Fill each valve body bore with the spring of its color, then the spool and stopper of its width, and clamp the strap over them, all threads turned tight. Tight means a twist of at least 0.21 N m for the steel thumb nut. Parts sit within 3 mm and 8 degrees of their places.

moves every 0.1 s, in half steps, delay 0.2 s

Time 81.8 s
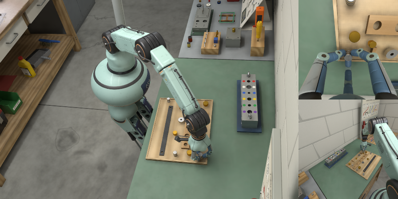C547 R507810448500600500564500577017t500484646i513508646m485508646e468703511

R569464552500502500500i490494495m510494495
R579464562t500509495i489493494m511494494
R582464563t500511495i487492493m513492493
R581464561500502500500t500512494i485491491m514491492
R582464563
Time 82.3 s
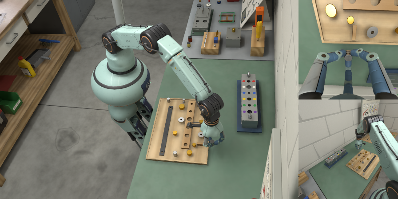C547 R525801461500600500565500576016t500485646i513508646m486509645e475698520

R584464564500502500500i486491492
R583464562
R583464562502502499500
R582464563
R584466564500502500500
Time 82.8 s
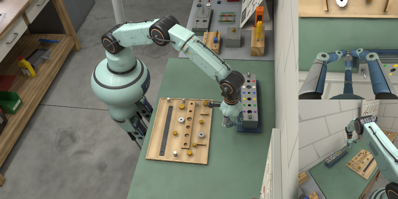C547 R547791478500600500566500575016t500485646i513508646m486508645e485699530

R581474561500502500500
R569502552500502500500
R549530537
R528538522502502499500
R511532508
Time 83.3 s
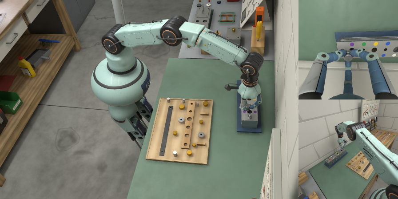C547 R567789492499600500567501574016t500485646i513508646m486508645e495709537

R502518499
R500506500499500498500
hold
R500498500
hold
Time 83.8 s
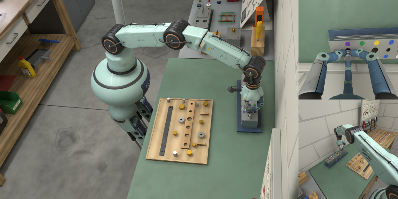C547 R568793494500600500568500573016t500485646i513508646m486508645e496711537

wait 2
R497506499
R497510499
R499512498
R499510498
R500506500
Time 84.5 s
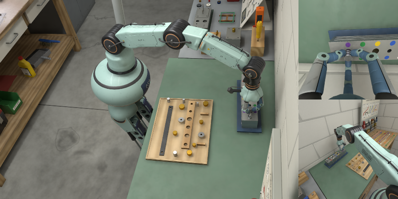C547 R568795493500600500568500573016t500485646i513508646m486508645e496712537

R500504500
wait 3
R500500500t500506497i493496496m507495496
Rt500501500i499500500m501500500
Rt500498500i502501500m498501500
Rt500496500i503502500m497502500
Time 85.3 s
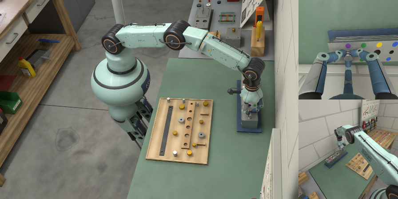C547 R568796493500600500568500573016t500484646i514508646m486508646e496712537

hold
hold
Rt500498500i502501500
hold
Ri502501501m499500501
hold
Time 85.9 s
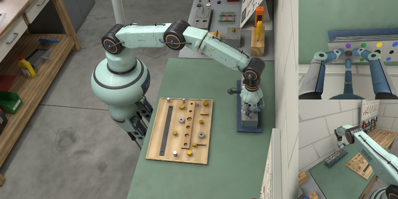C547 R568796493500600500568500573027t500479646i518511646m482511646e496712537

hold
Rt500499501
R500490500
R497474499
R482458492
R455448479
R430454467
R413478461
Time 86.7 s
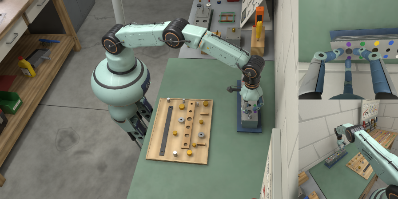C547 R565790492500600500568500574028t500478647i519511647m481511647e492704536

R406498457501498502500
R406510456
R404516456
R406520457500498500500
R409522458
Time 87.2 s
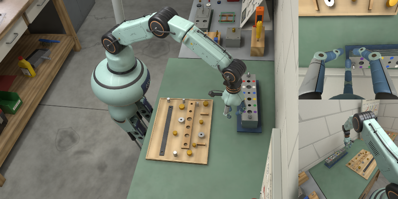C547 R541787481500600500567500574028t500478647i519511647m481511647e479689532

R406524457
R406526457501498502500
R406526457
R406526457
R409526458498498501500
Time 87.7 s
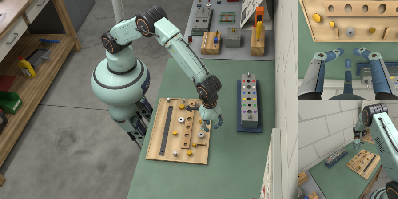C547 R515793470500600501566499575028t500478647i519511647m481511647e468684525

R409526458
R406526457
R413524461500498500500
R425522466
R439516471
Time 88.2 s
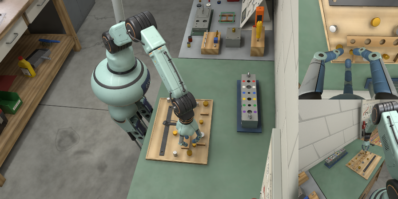C547 R490801458500600500565500576028t500478647i519511647m481511647e458684517

R461510482
R476508490
R491504496501498502500
hold
hold
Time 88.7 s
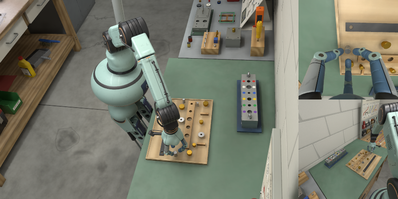C547 R478804453500600500564500577028t500478647i519511647m481511647e453686514

hold
hold
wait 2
R500506500
R500514500
R499522498
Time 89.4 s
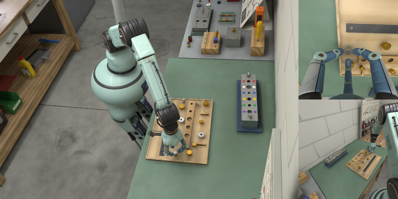C547 R478804453500600500564500577028t500478647i519511647m481511647e453686514

R499524498
R498522501
R500514500
hold
R500502500
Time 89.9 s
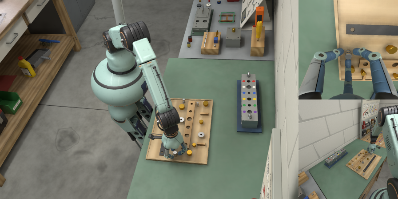C547 R478810453500600501564500577028t500478647i519511647m481511647e454689512

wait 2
Rt500506500i495497500m505497500
R500502500
Rt500506500i495497500m505497500
Rt500503498i496497498m504498498
Rt500507497i492495496m508495496
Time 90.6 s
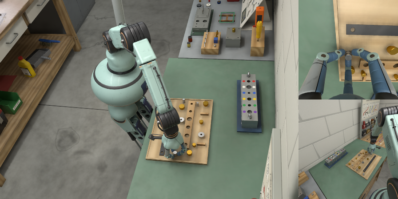C547 R478810453500600500564500577018t500484647i515509647m486508647e454689512

R503498501t500510495i487492493m513493493
R510488506t500512495i486492492m514492492
R524474514i485492492m514492492
R549470532i486492492
R574472549t500510495i487492492m513493493
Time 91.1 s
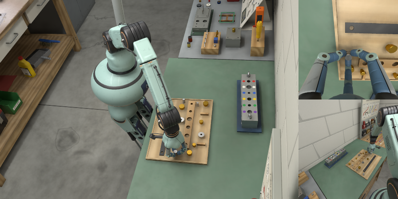C547 R480808454500600500564500577013t500486646i513508646m488507646e455687513

R589476559t500509495i488492493m512493493
R591480560500500500500t500509496m511493494
R594480561i489493494
R591480560
R591482560m511494494
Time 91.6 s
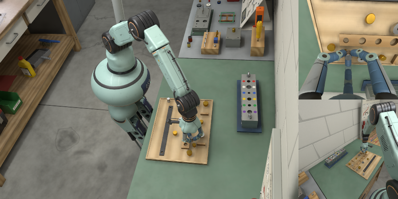C547 R503801469500600500564500577014t500485646i513508646m487507646e466684524

R592482562
R594480561
R591480560t500508496
R589482559499500498500i490494494m510494495
R591484560
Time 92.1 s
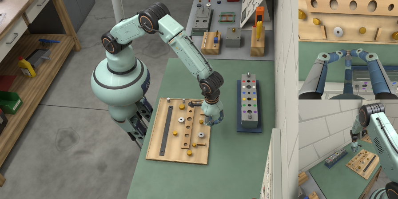C547 R528796485499600500564500577014t500485646i513508646m487507646e477684533

R591486560
R593488559
R594492561
R591494560t500509496i489493494m511494494
R583498553
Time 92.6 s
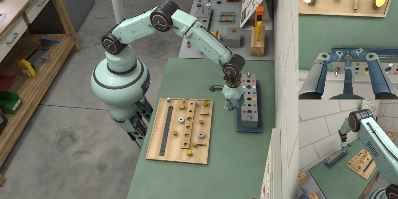C547 R554792501500600500564500577014t500485646i513508646m487507646e488691542

R573502547
R552506533500502500500
R532508521
R515506510
hold
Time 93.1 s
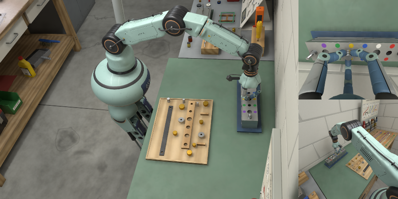C547 R571793512499600500564501576014t500486646i513508646m487507646e497702547

hold
hold
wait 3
R501504502
R502508504
R501512502
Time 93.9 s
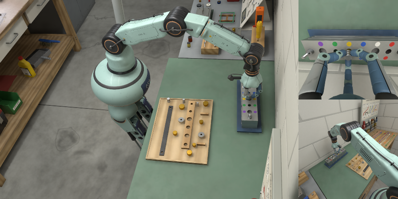C547 R571794513500600500564500576014t500486646i513508646m487507646e497703547

R500510500
R500508500
R500504500
R500502500
hold
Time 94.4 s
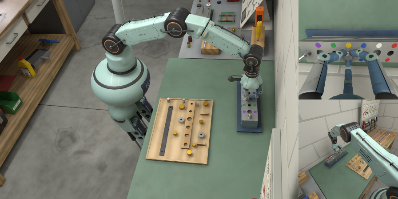C547 R572796513500600500564500576014t500486646i513508646m487507646e498704547

hold
Rt500504498i495497497m506497497
R500500500t500501500i499500500m501500500
Rt500498500i502501500m498501500
Rt500496500i503502500m496502500
hold
Rt500497500
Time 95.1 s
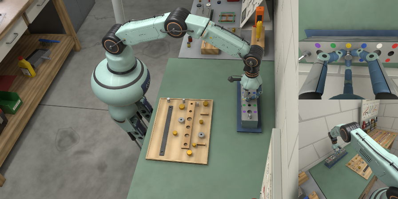C547 R572796513500600500564500576018t500484647i515509646m486508646e498704547

Ri501500500
Ri501500500m499501500
Rt500499500i501500500
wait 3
R492496502
R480488504
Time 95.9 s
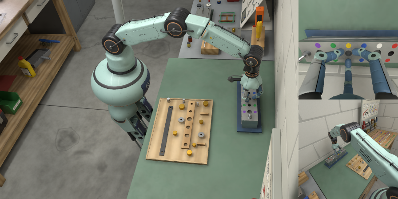C547 R572796513500600500564500576025t500480646i517510646m483510646e498704547

R453488510500498500500
R421496518
R397502524500496500500
R389508526500494500500
R391510525501494502500
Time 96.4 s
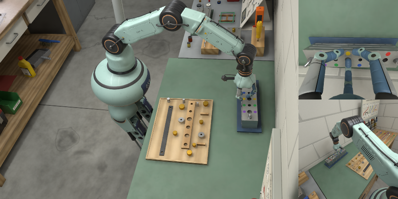C547 R559795516500600500564500577025t500480646i517510646m483510646e489687549

R391512525501492502500
R391512525501492502500
R389512526501492502500
R389512526501492502500
R391512525501490502500
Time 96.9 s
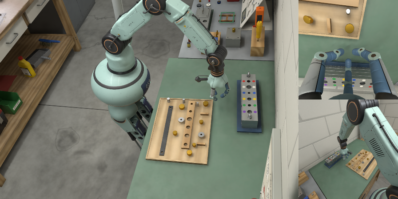C547 R529798523501600499558500581025t500479646i517510646m483510646e476671553

R391512525501490502500
R392512524501490502500
R391512525501492502500
R392510524501492502500
R397510524501492502500
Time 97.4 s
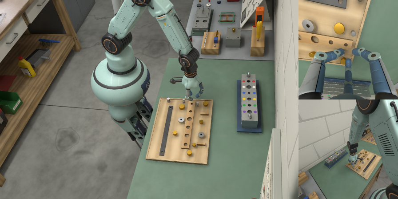C547 R500801530501600500551500586025t500479646i517510646m483510646e464662554

R407510521501492502500
R429508516499492503500
R453506510499494503500
R473504508501496502500
hold
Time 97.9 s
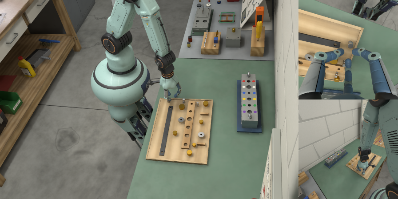C547 R476804535500600500544500590025t500479646i517510646m483510646e457659554

hold
hold
hold
hold
hold
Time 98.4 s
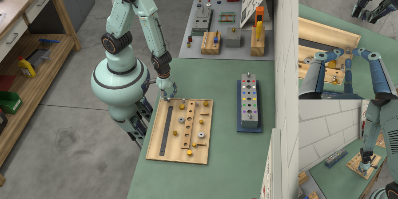C547 R474804536500600500543500590025t500479646i517510646m483510646e456659554

hold
R499506498
R499514498
R500522500
R501524502
R498520501
R500512500
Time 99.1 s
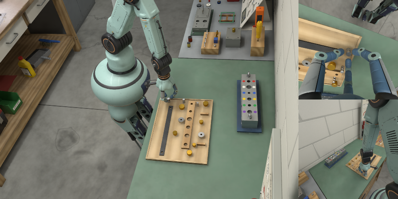C547 R473808536500600500543500590025t500479646i517510646m483510646e460661551

R500506500
hold
hold
hold
Rt500505500i496498500m504498500
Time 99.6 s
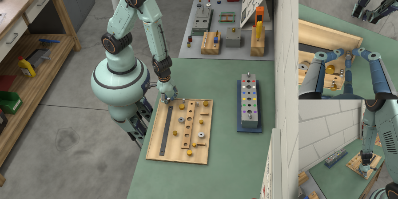C547 R473810536500600500543500590025t500479646i517510646m483510646e461663550

R500502500
Rt500505500i496498500m504498500
Rt500504500i496498500m504497500
Rt500503499i496497498m504497498
R502498499t500507497i490494495m509494495
R512492501t500512494i485492491m515492491
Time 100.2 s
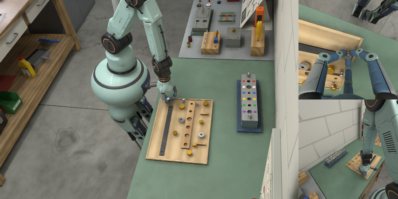C547 R473810536500600500543500590014t500486647i513507647m487508647e462663549

R529484503t500511494i486493492m514493492
R557476505i487493492
R583472507500502500500
R595472508500504500500i486492492m514492492
R603470506499506498500
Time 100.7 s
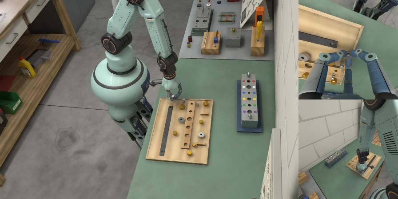C547 R485806537500600500544500590011t500487646i511507646m488507646e462661555

R603470506499506498500
R601470507500506500500
R601472507502506499500
R601474507501506497500
R601478507499506498500
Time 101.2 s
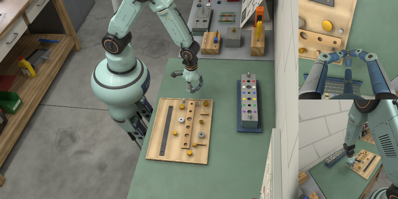C547 R513797538500600500549500587011t500487646i511507646m488507646e469664560

R602482508500506500500
R607486508500506500500
R604490507499506498500
R604494507501506497500
R604496507501506497500
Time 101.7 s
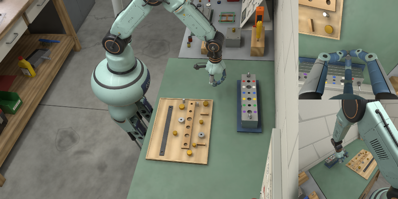C547 R541793540499600499554501584011t500487646i511507646m488507646e480672562

R604500507499506498500
R601500507499506498500
R592502507
R580504505501504497500
R556506504499504498500
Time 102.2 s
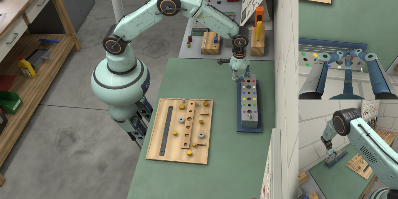C547 R568792542500600500558501582011t500487646i511507646m488507646e495689562

R535506502499504498500
R516504500
hold
hold
hold
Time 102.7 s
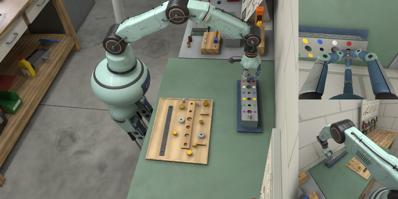C547 R577793542500600499560500580011t500487646i511507646m488507646e500697562

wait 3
R500504500
R500508500
R498510501
R498510501
R500508500
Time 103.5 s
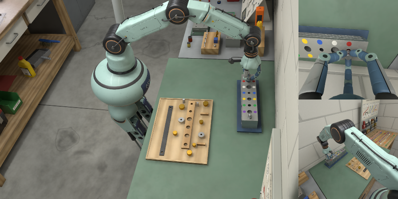C547 R577794542500600499560500580011t500487646i511507646m488507646e500697562

R500506500
R500504500
hold
hold
hold
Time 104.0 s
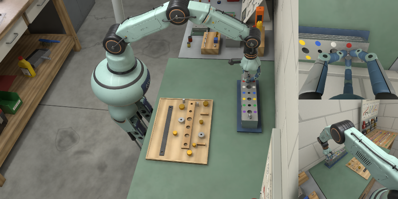C547 R577796543500600499560500580011t500487646i511507646m488507646e500698562

Rt500505497i493496496m508496496
Rt500501500i499500500m501500500
Rt500498500i502501500m498501500
Rt500497500i503502500m497502500
hold
hold
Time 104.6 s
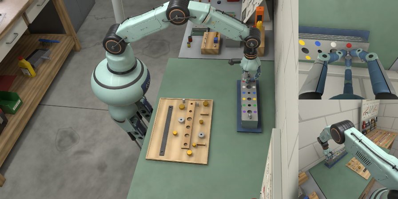C547 R577796543500600499560500580016t500485646i514508646m486508646e500698562

Rt500498500i501501500m499501500
Ri501501500m499501500
Rt500498501i501501501
Ri501501501m499500501
hold
Rt500499500
R493494499
R483484498
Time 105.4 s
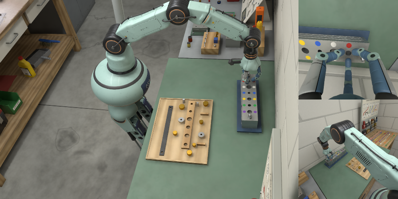C547 R577796543500600499560500580022t500481647i516510647m483510647e500698562

R458482493500504500500
R424488489500508500500
R399496486501512502500
R395502486501516502500
R392508485500520500500
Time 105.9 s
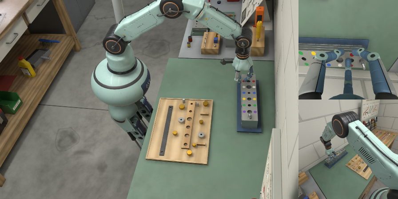C547 R562793541500600499564500577023t500480647i516510647m483510647e491684561

R392512485500522500500
R395516486501524502500
R396518488501526502500
R392518485501526502500
R397516485501526502500
